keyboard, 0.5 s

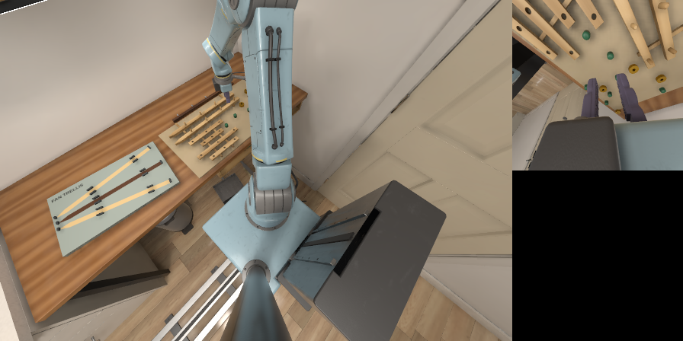R -120 517 588, 0 100 0, -34 1 94, 26. Base. Camera 1545, 0 90 44, 100 0 0

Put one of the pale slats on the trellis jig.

> a115 f55 w19 q20
